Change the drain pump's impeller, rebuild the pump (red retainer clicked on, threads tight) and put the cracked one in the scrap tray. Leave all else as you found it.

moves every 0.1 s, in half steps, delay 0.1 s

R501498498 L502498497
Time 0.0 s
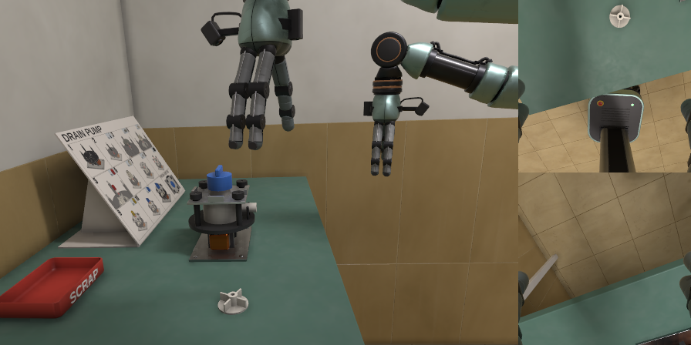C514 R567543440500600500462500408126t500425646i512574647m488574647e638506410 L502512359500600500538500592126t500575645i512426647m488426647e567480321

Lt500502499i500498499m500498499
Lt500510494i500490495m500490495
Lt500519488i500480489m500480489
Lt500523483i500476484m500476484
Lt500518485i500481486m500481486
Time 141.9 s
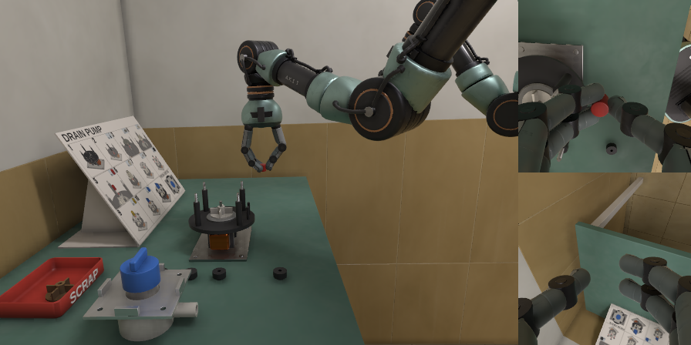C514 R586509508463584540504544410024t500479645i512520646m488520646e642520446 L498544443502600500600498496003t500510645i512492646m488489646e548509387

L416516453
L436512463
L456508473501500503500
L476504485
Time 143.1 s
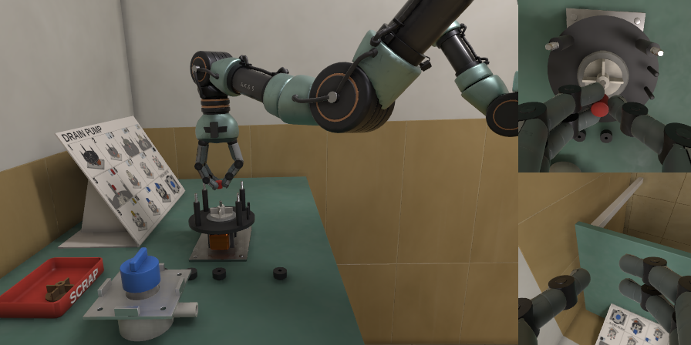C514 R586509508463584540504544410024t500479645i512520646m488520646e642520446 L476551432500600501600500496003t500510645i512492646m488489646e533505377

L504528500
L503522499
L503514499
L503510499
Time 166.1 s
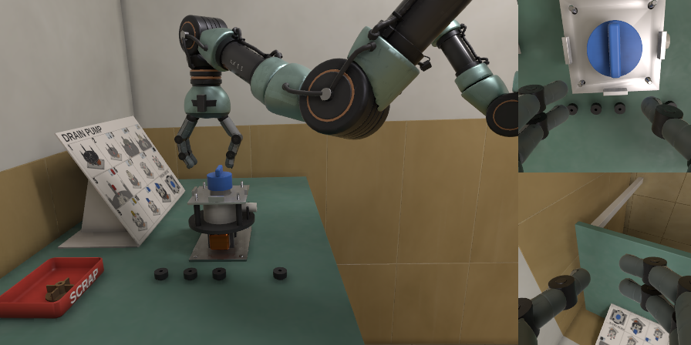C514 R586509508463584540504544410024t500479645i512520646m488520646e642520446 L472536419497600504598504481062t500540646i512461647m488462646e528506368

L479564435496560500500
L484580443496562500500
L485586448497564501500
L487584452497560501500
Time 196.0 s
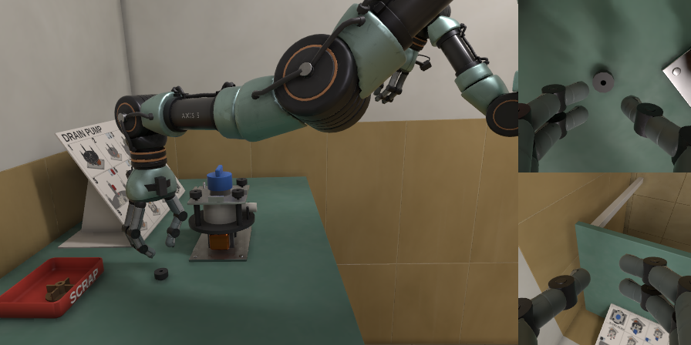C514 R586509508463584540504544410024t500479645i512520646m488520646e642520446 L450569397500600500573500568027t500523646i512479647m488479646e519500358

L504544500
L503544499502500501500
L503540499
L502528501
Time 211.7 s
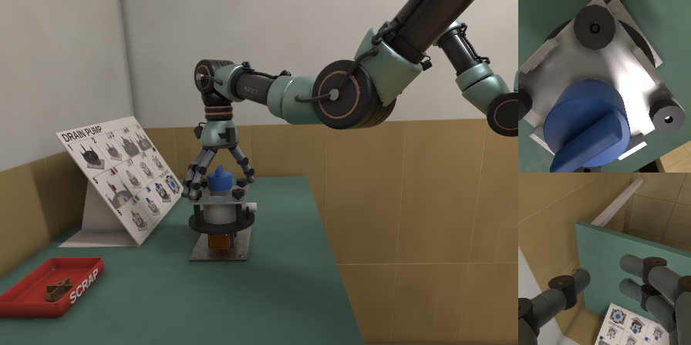C514 R586508507463584540504544410024t500479645i512520646m488520646e642520446 L476553436500600499571501570126t500582641i512413639m488408636e534504381

L474496500i500504502m500513507
L485496486i500500499m500510505
L496494488i500497499m500503501
Lm500499500
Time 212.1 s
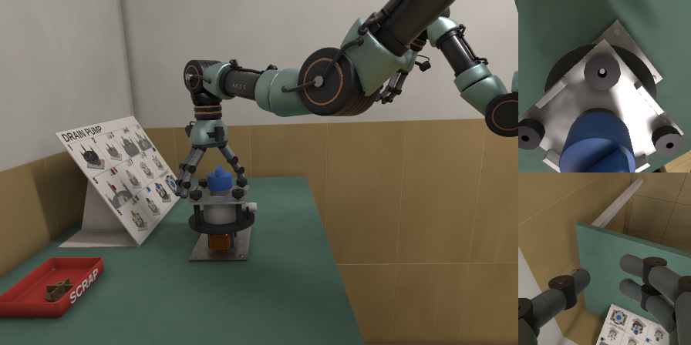C514 R586509508463584540504544410024t500479645i512520646m488520646e642520446 L471553438500600500573500568126t500584641i512420642m488420643e529500384

Lm500498499
Lm500498499
hold
L495498490
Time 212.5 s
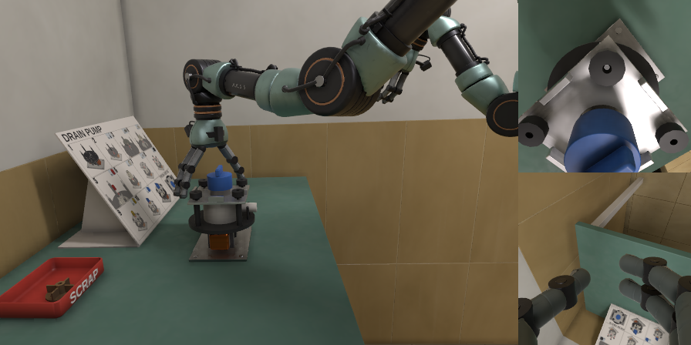C514 R586509508463584540504544410024t500479645i512520646m488520646e642520446 L471553437500600500573500568126t500584641i512418642m488418642e529500383

L484498469
L495498462
L525498475
L540500485
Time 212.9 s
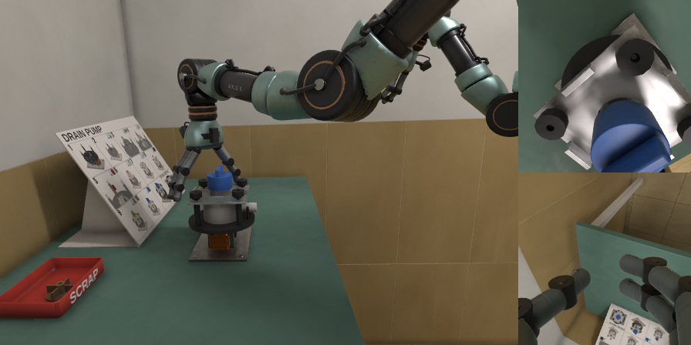C514 R586509508463584540504544410024t500479645i512520646m488520646e642520446 L469553432499600501573500569126t500584641i512418642m488418642e529501379

L538502472
L519498458t500497501
L497496456t500494503
L508498476t500491504
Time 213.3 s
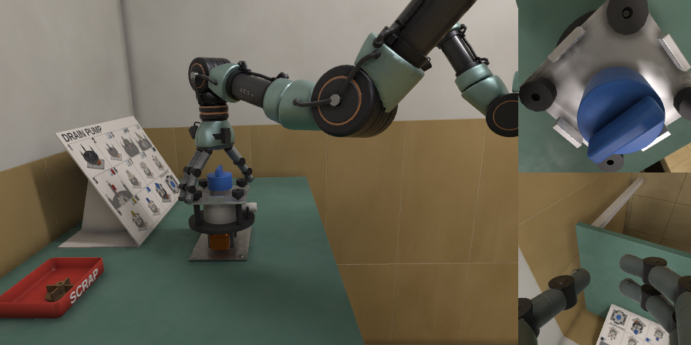C514 R587509508463584540504544410024t500479645i512520646m488520646e642520446 L475552428500600501572500569126t500590637i512418642m488418642e533507374

L545502514t500489505
L549504542t500491504
L507500549t500500501
L473496551t500503499
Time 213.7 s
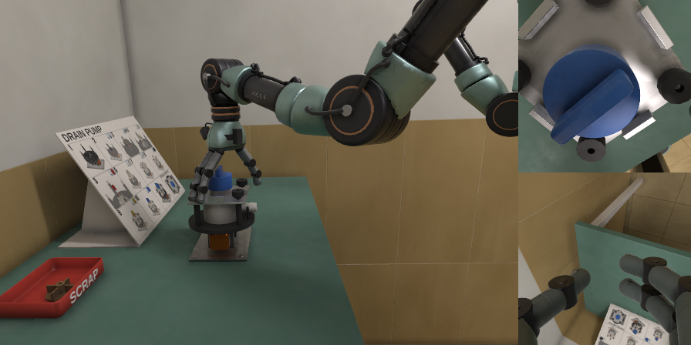C514 R586509508463584540504544410024t500479645i512520646m488520646e642520446 L481553430500600499572501569126t500580642i512411638m488417642e537509375

L461494558i500511506
L458496530i500513507
L450494486m500511506
L474498455i500501500m500510505
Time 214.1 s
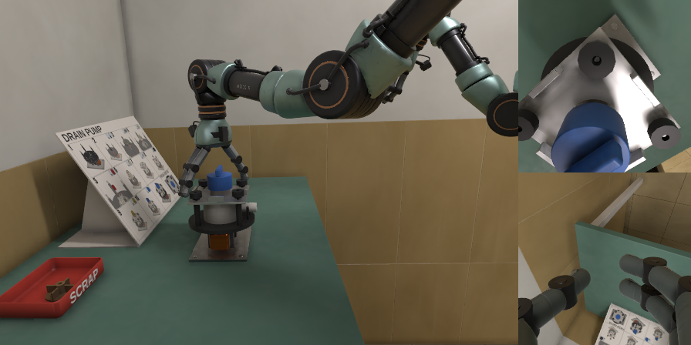C514 R586509508463584540504544410024t500479645i512520646m488520646e642520446 L472553437500600500572500569126t500583640i512419642m488413639e531501383

L513496463i500498499m500503502
L536496475
L535500470m500499499
L515500460
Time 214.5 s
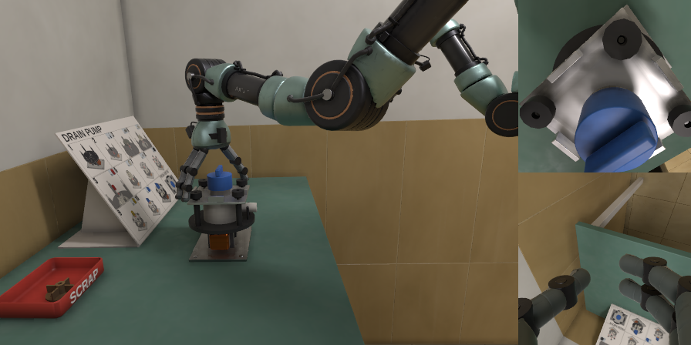C514 R586509508463584540504544410024t500479645i512520646m488520646e642520446 L474553432499600501572500569126t500588638i512418642m488418642e531504378

L495498459t500494504
L505498480t500492505m500499500
L545500514t500490506
L550502540t500491505
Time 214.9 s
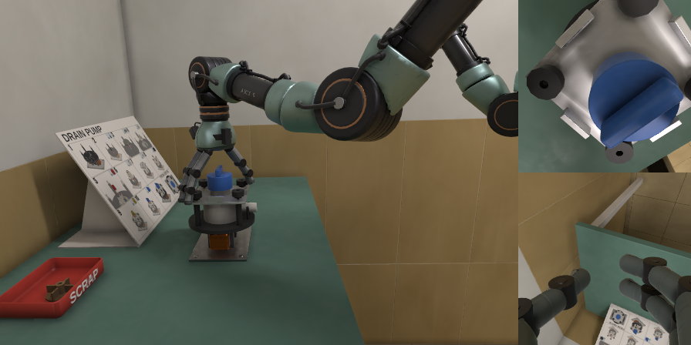C514 R586509508463584540504544410024t500479645i512520646m488520646e642520446 L477553426499600500573500568126t500585640i512418642m488418641e533508372

L507500546t500499500
L473496551t500502499
L460494560i500510505
L457498532t500502499i500513507
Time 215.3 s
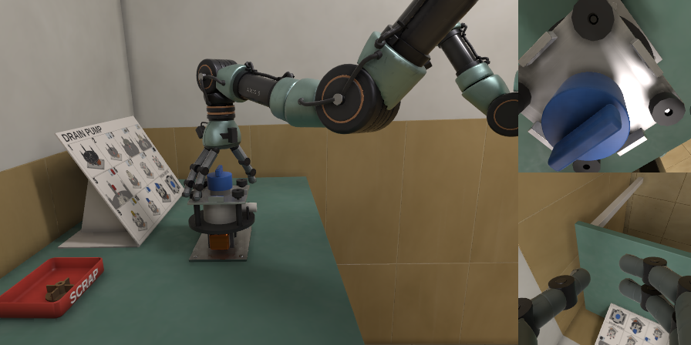C514 R586508507463584540504544410024t500479645i512520646m488520646e642520446 L477553434500600499571501570126t500582641i512410637m488412639e535506379

L449494487m500511506
L471496456i500501501m500511506
L514496466m500503502
L536496475i500498499
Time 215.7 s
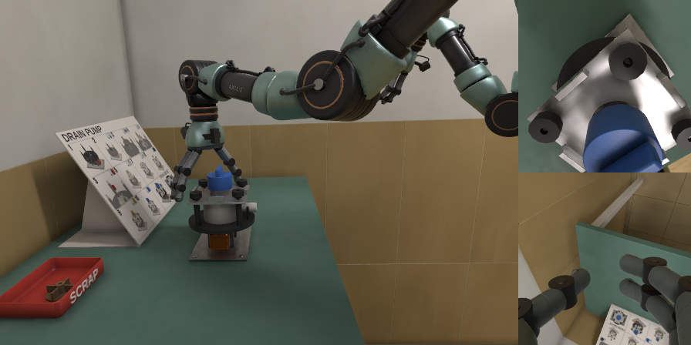C514 R586509509463584540504544410024t500479645i512520646m488520646e642520446 L470553433500600500573500569126t500583641i512419642m488419642e529501380

L533500469m500499499
L515498460m500499499
L495496459t500494503
L506498478t500492505
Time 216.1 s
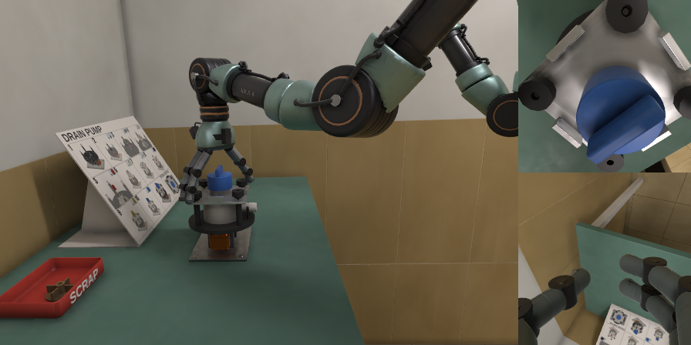C514 R587509508463584540504544410024t500479645i512520646m488520646e642520446 L475553428500600500573500569126t500589637i512418642m488418642e533507374

L544502513t500490505
L549502539t500492504
L508500547t500499500
L473496551t500503499
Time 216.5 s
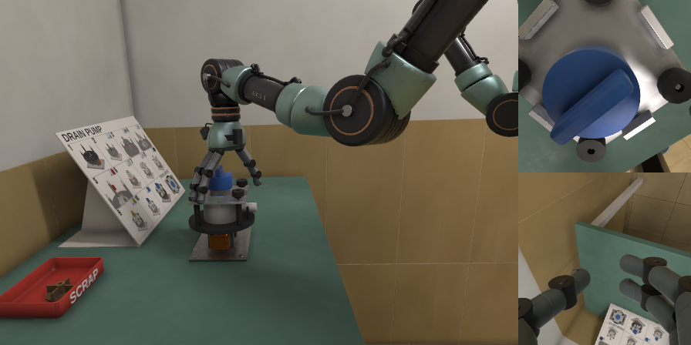C514 R586509508463584540504544410024t500479645i512520646m488520646e642520446 L481554430500600500572500569126t500580642i512411638m488418642e537509375

L460494560i500510506
L464496543i500513507
L469492516m500511506
L479496492i500501501m500512507
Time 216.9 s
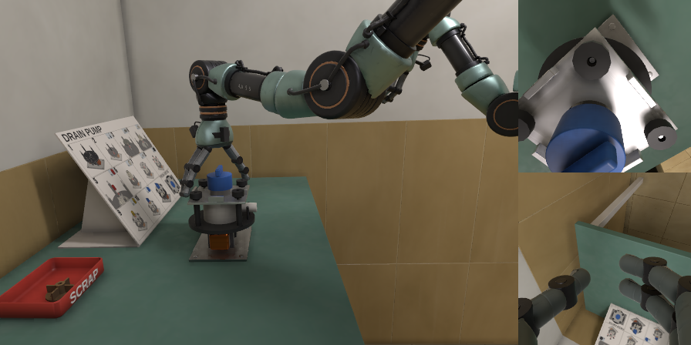C514 R586509508463584540504544410024t500479645i512520646m488520646e642520446 L473553439500600500572500569126t500584641i512419642m488412638e531501384

L490496486i500498499m500505503
Lm500501501
Lm500499499
L501498498
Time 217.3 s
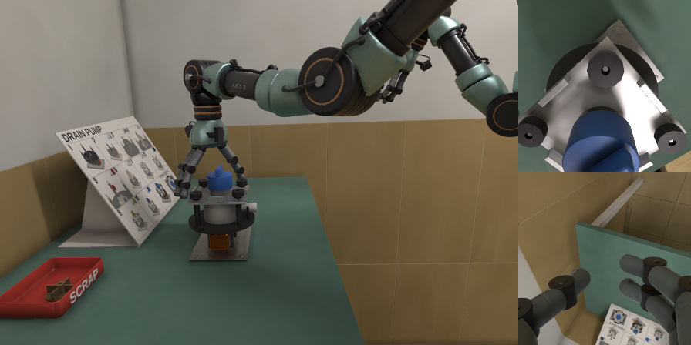C514 R586509508463584540504544410024t500479645i512520646m488520646e642520446 L471553437500600500573500568126t500584641i512418642m488419642e529500383

Lm500499499
L499498497
L492498479
L486498461
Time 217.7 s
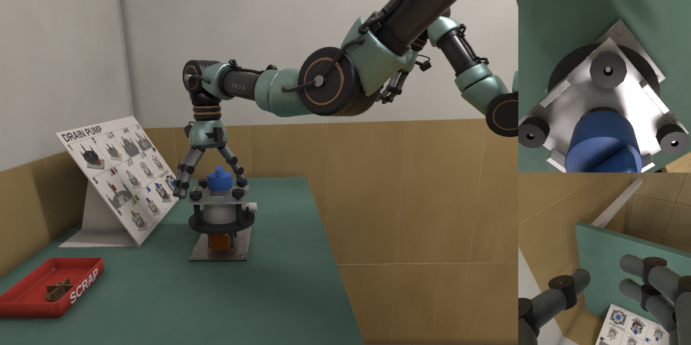C514 R586509508463584540504544410024t500479645i512520646m488520646e642520446 L470553437500600500573500568126t500583641i512418642m488418642e529500383

L508498468
L535498482
L540500480
L532500463
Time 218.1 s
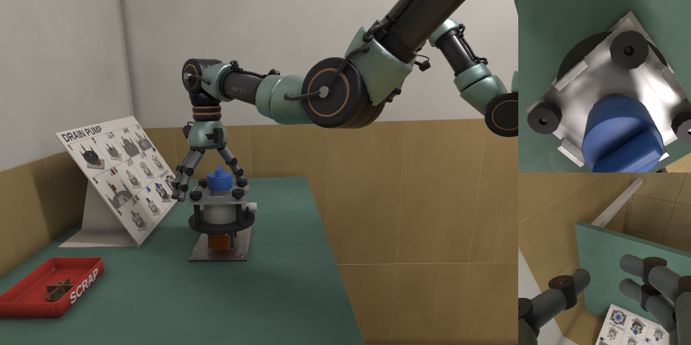C514 R586509508463584540504544410024t500479645i512520646m488520646e642520446 L472553433499600501572500570126t500586639i512418642m488418642e530503378

L510498454
L498498461t500492504
L524500496t500490505
L555504532t500490505
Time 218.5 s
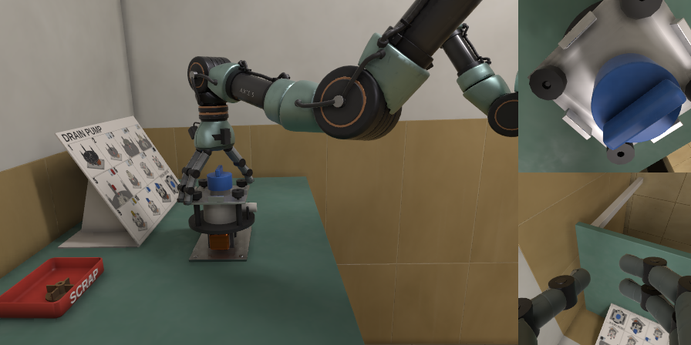C514 R587508507463584540504544410024t500479645i512520646m488520646e642520446 L476552425499600500573500569126t500587638i512418642m488418642e533507372

L532502548t500496502
L487498548t500501500
L464494555t500503499i500507504
L462496550i500513507
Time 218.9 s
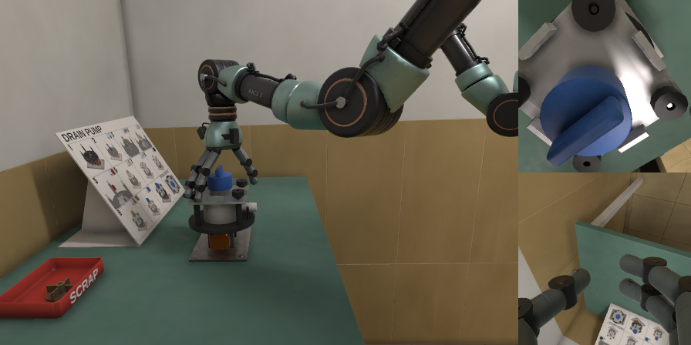C514 R586509507463584540504544410024t500479645i512520646m488520646e642520446 L478553434500600499572501570126t500582641i512408636m488416641e536507378

L452494513i500512506
L457496464i500504502m500512507
L491496457i500499500m500506504
L530496471m500502501
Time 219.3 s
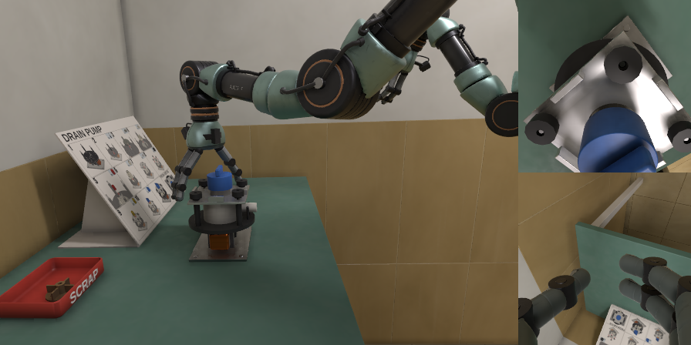C514 R586509509463584539504544410024t500479645i512520646m488520646e642520446 L469553434500600500573500569126t500584641i512420643m488418641e529501381

L536498475m500499500
L527500465
L504498460t500495503
L493500465t500493504
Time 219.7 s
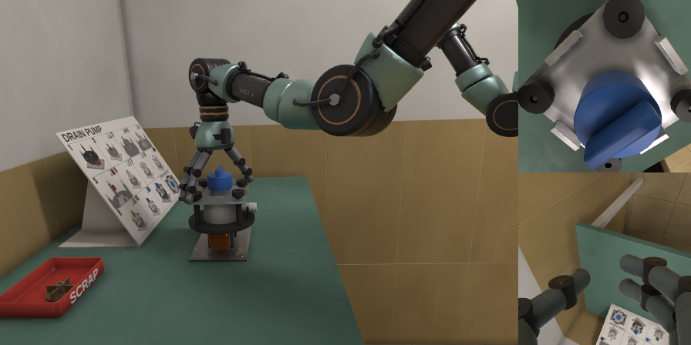C514 R587509508463584540504544410024t500479645i512520646m488520646e642520446 L475553429500600501573500569126t500589637i512418642m488417642e533506375

L524500496t500491505
L555502529t500490505
L533502546t500496502
L485498547t500501499
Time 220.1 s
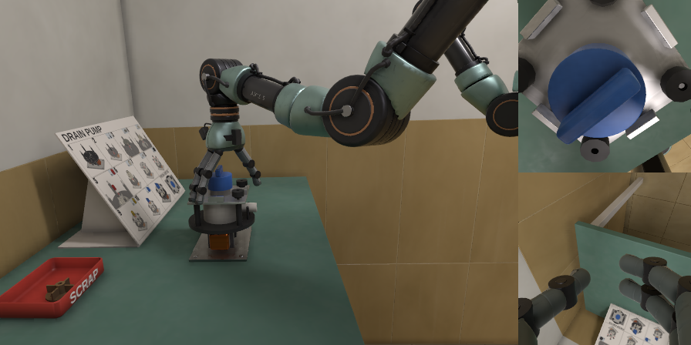C514 R586509508463584540504544410024t500479645i512520646m488520646e642520446 L481554430500600500573500569126t500581642i512413639m488417642e537510374

L464494555i500508504
L461496551t500502499i500513507
L453494511i500512506m500507503
L457496464t500501500i500503502m500512507
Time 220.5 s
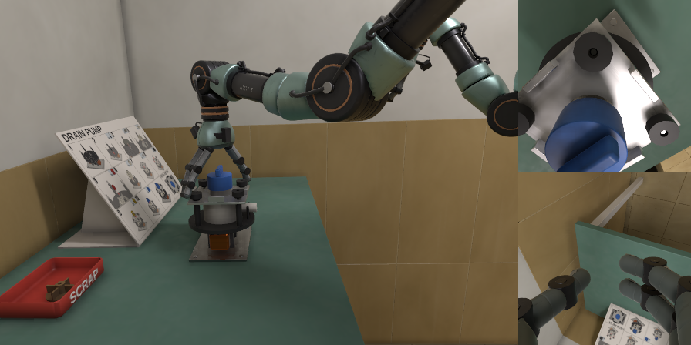C514 R586509507463584540504544410024t500479645i512520646m488520646e642520446 L473553438500600500572500569126t500583641i512418642m488409637e532502383

L491496457i500499500m500506503
L529496473m500501501
L536498475m500499499
L528502463i500499499
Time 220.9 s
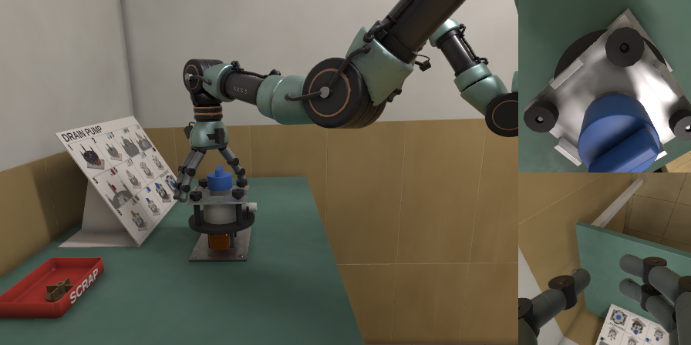C514 R586509508463584540504544410024t500479645i512520646m488520646e642520446 L473553432499600501572500569126t500587639i512418642m488418642e531504378

L505500458t500495502
L493498465t500493504
L523500498t500491505
L555502532t500490505
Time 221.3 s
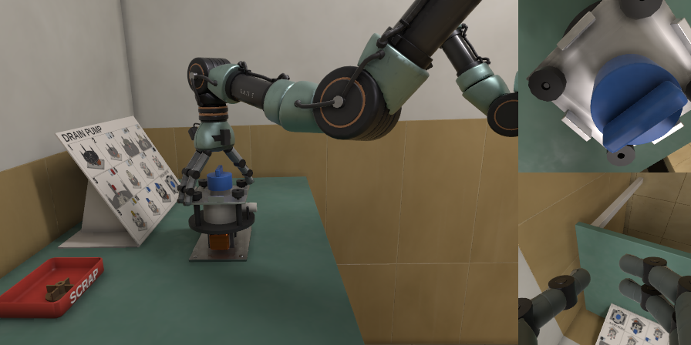C514 R587509508463584540504544410024t500479645i512520646m488520646e642520446 L475553426499600500573500568126t500587638i512418642m488417641e533508372

L533500546t500496502
L486498545t500501499
L462496554i500508504
L462496554t500503499i500513507
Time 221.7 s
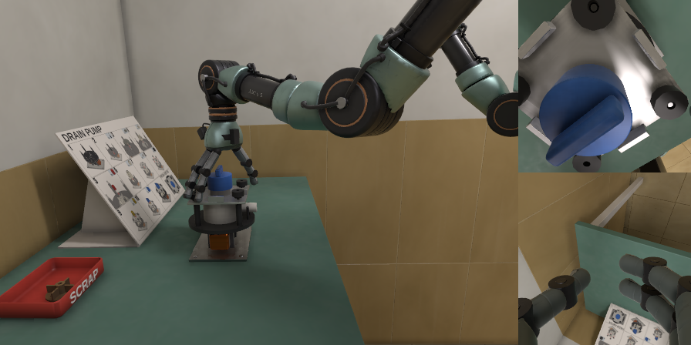C514 R586508507463584540504544410024t500479645i512520646m488520646e642520446 L478554434500600500572500570126t500581641i512408636m488416641e536507378

L464494532i500512507m500506504
L471494501i500503502m500513507
L485496486i500499500m500509505
Lm500502501
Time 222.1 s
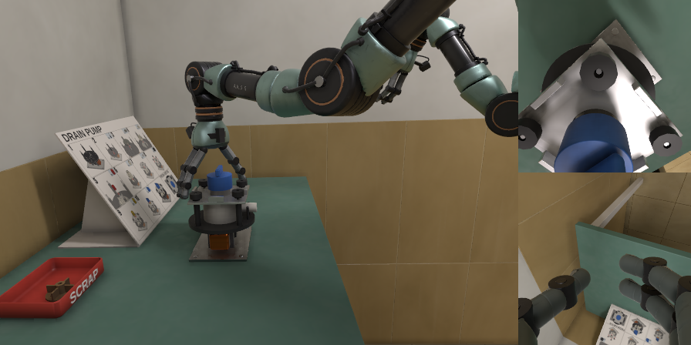C514 R586509509463584540504544410024t500479645i512520646m488520646e642520446 L471553438500600500573500569126t500584641i512420643m488418642e530500384

Li500498499
Lm500498499
L500498500
hold
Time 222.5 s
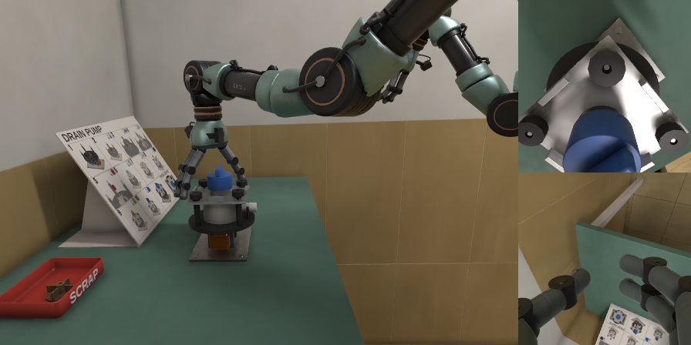C514 R586509508463584540504544410024t500479645i512520646m488520646e642520446 L471553437500600500573500568126t500584641i512418642m488418642e529500383

hold
L501496498
hold
L501498498
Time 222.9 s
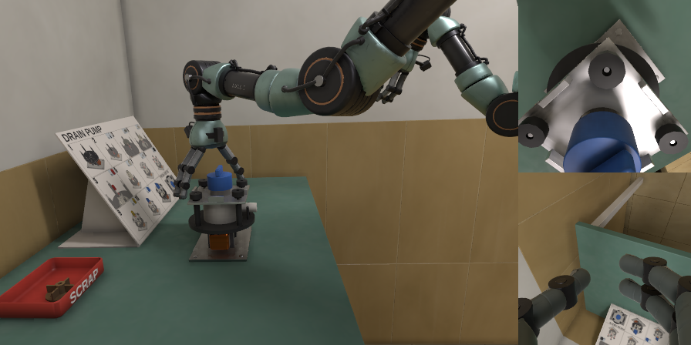C514 R586509508463584540504544410024t500479645i512520646m488520646e642520446 L470553438500600500573500568126t500584641i512418642m488418642e529500383

hold
hold
L491498480
L485500463
L508502468
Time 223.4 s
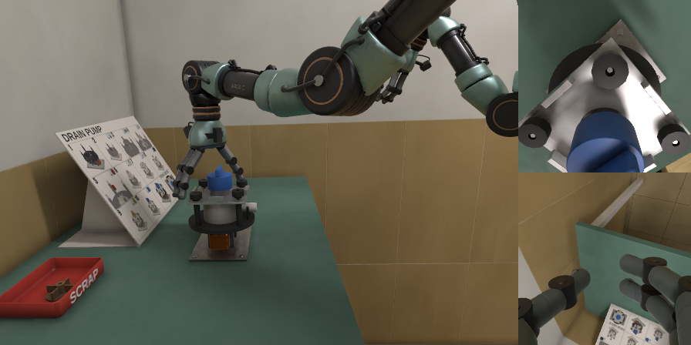C514 R586509508463584540504544410024t500479645i512520646m488520646e642520446 L469553436499600500573500568126t500584641i512418642m488418642e529500382

L534500479
L540500480
L535502465
L517498457t500495502
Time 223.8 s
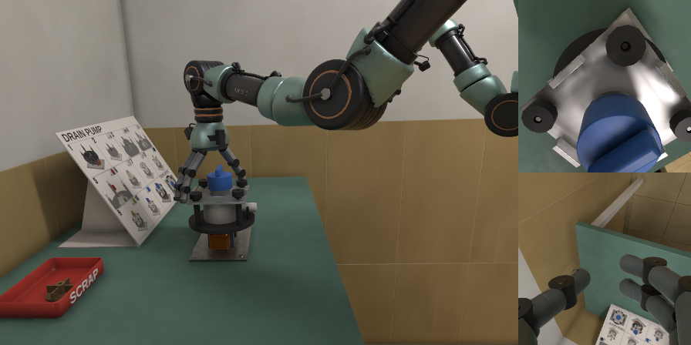C514 R586509509463584540504544410024t500479645i512520646m488520646e642520446 L473554432499600501572500570126t500588638i512418642m488418642e532505377

L507498462t500492504
L526498495t500491505
L548500529t500492504
L525500546t500499501
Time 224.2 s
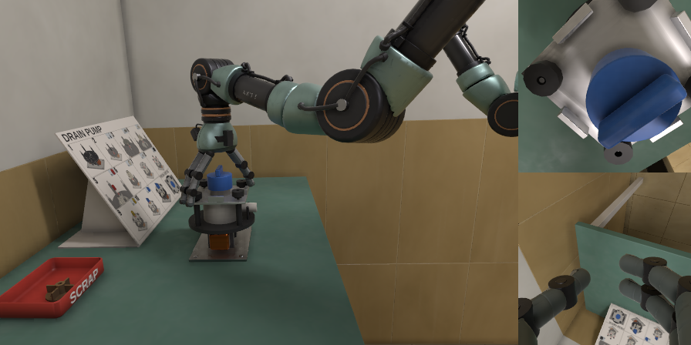C514 R586508507463584540504544410024t500479645i512520646m488520646e642520446 L478553426499600501573500569126t500583640i512418642m488418642e535509372

L483498546t500502499
L464494555i500508504
L462496550i500513507
L452494513i500512506
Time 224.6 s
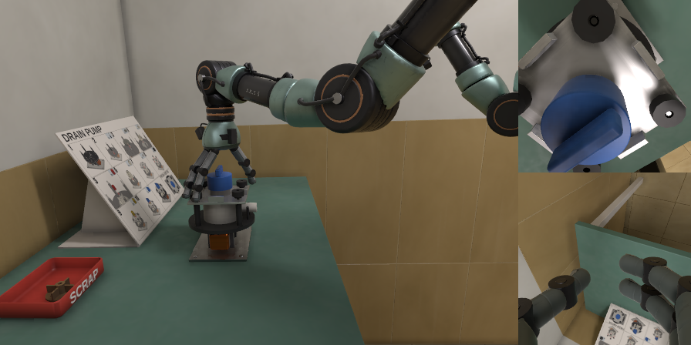C514 R586508507463584540504544410024t500479645i512520646m488520646e642520446 L477554434500600499571501570126t500583641i512411638m488411638e534504381

L456496465i500503502m500512507
L491498457i500499500m500506503
L531498472i500497499m500502501
L538498477
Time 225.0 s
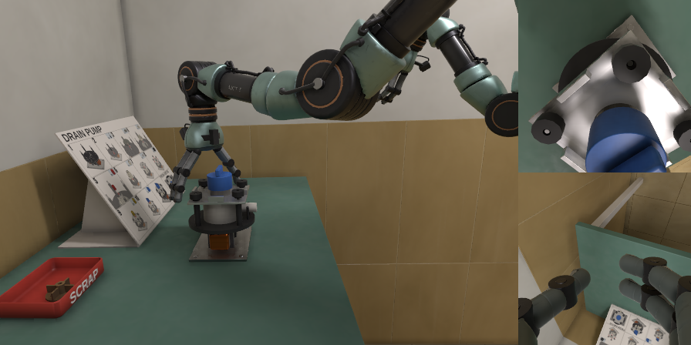C514 R586509509463584540504544410024t500479645i512520646m488520646e642520446 L469554433500600500573500568126t500583640i512419643m488418642e529502379

L529500464m500499499
L511498460
L502498466t500493504
L526500495t500492505
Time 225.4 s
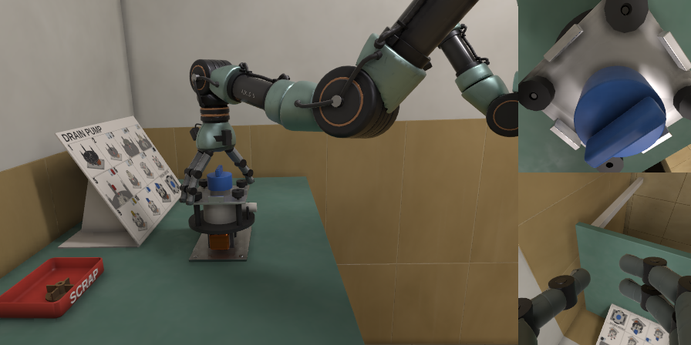C514 R587509508463584540504544410024t500479645i512520646m488520646e642520446 L476553428499600501573500569126t500589637i512418642m488418642e533507373

L550500529t500493504
L524498545t500498501
L482496548t500501499
L463494557t500502499i500508504
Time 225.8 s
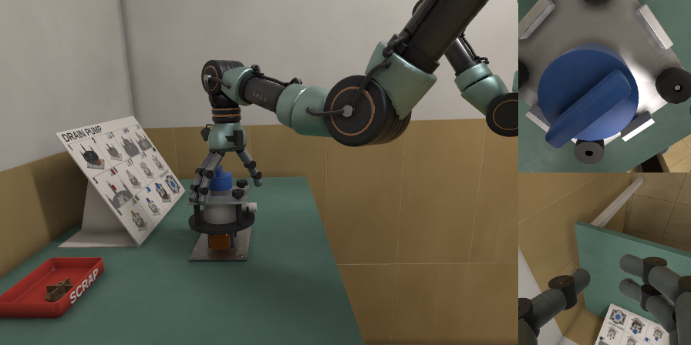C514 R586509508463584540504544410024t500479645i512520646m488520646e642520446 L481554430500600499572501569126t500581642i512411638m488418641e537509376

L458498552t500502499i500513507
L448494515i500513507
L454498467i500505503m500511507
L490498456i500499500
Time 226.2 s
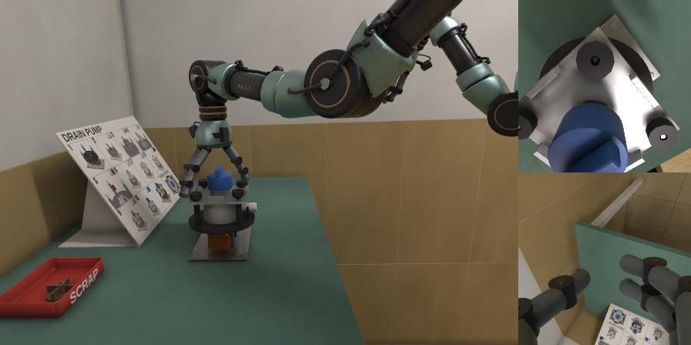C514 R586509508463584540504544410024t500479645i512520646m488520646e642520446 L472553437500600500572500569126t500583641i512419642m488413639e530500383

L530498471m500502501
L538498477i500498499
L534502464m500499499
L514498459t500496502
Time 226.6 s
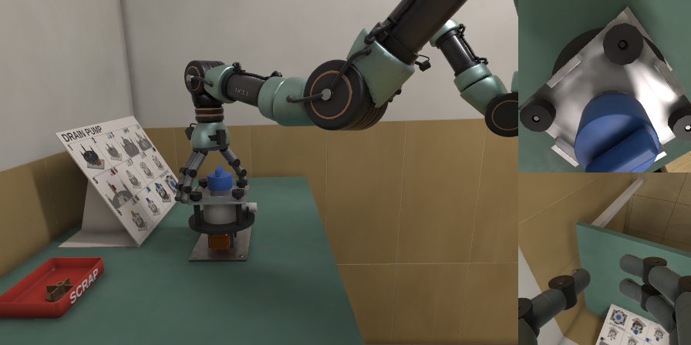C514 R586509508463584540504544410024t500479645i512520646m488520646e642520446 L473554432499600501572500570126t500587639i512418642m488419642e532505377

L503498464t500493504m500499500
L525498497t500492504
L550500529t500493504
L525498546t500498501
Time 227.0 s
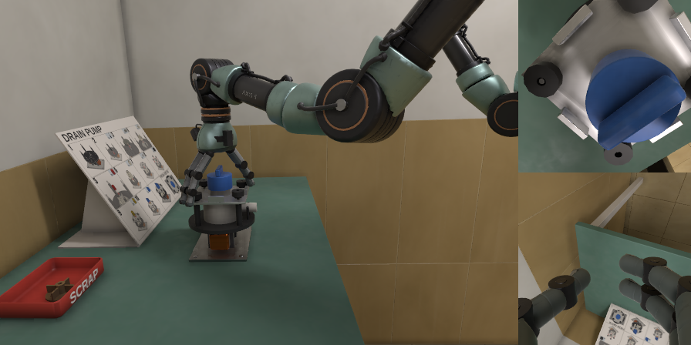C514 R586509507463584540504544410024t500479645i512520646m488520646e642520446 L478553427500600501573500568126t500584640i512418642m488417642e535509372

L482498548t500501499
L461494556t500502499i500507504
L460498553t500502499i500513507
L459496536i500513507m500506503
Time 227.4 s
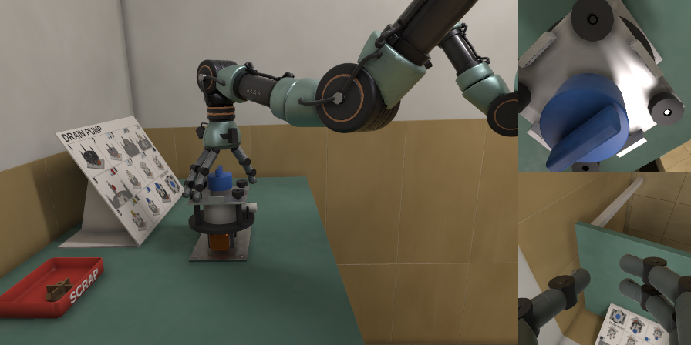C514 R586508507463584540504544410024t500479645i512520646m488520646e642520446 L477554434500600499571501570126t500582641i512409637m488412639e534504381

L465496507i500504502m500512507
L477484491i500499499m500509504
L496470491m500502501
L503468492
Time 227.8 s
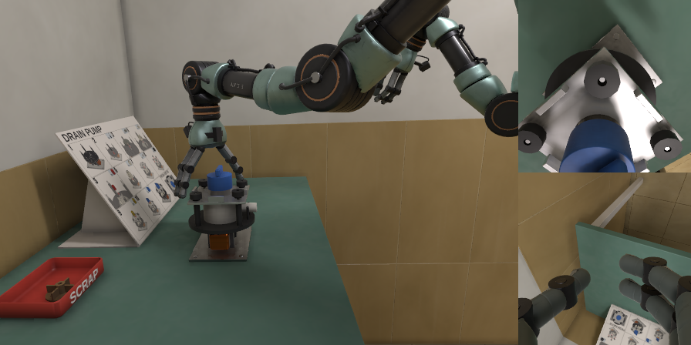C514 R586509509463584540504544410024t500479645i512520646m488520646e642520446 L469552439500600500573500568126t500584640i512420643m488418642e528498385

L502470497m500498499
L499482502
hold
L503498499
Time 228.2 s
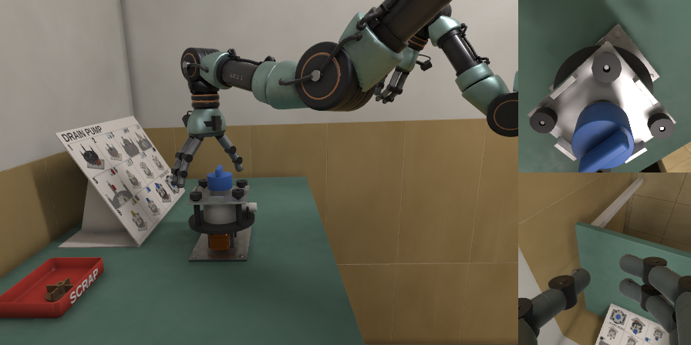C514 R586509508463584540504544410024t500479645i512520646m488520646e642520446 L469547438499600500573500568126t500583640i512418641m488418642e528498384

hold
hold
hold
L501498498
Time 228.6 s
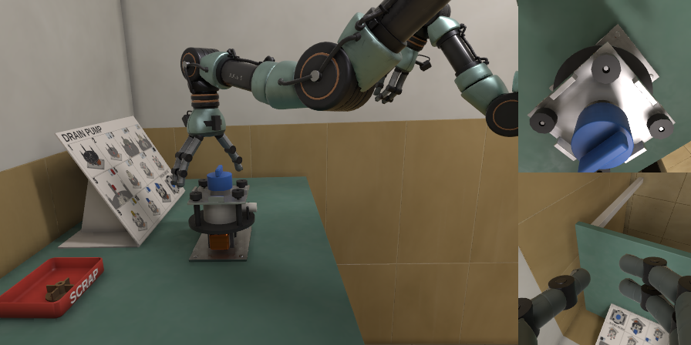C514 R586509508463584540504544410024t500479645i512520646m488520646e642520446 L470547438500600500573500568126t500583640i512418641m488418642e528498384

hold
L502498497
hold
hold
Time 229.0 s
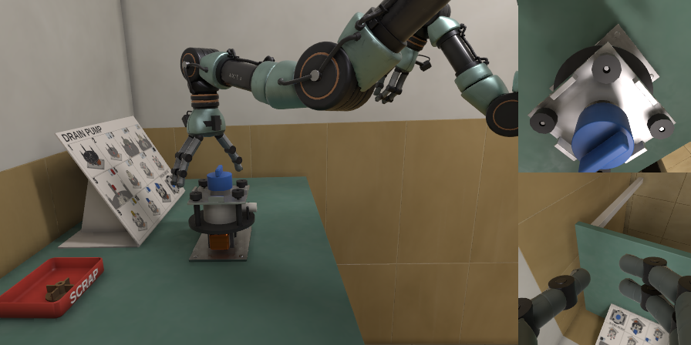C514 R586509508463584540504544410024t500479645i512520646m488520646e642520446 L469547438500600500573500568126t500583640i512418641m488418642e528498384

hold
L511498497500536500500
L520498498500570500500
L524498499500582500500
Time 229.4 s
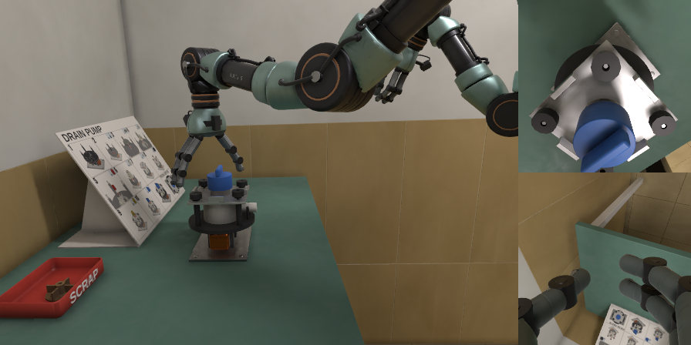C514 R586509508463584540504544410024t500479645i512520646m488520646e642520446 L470547438500600500580500560126t500583640i512418641m488418642e529499384

L524498499500584500500
L524498499500582500500
L523496498500582500500
L523498498500584500500
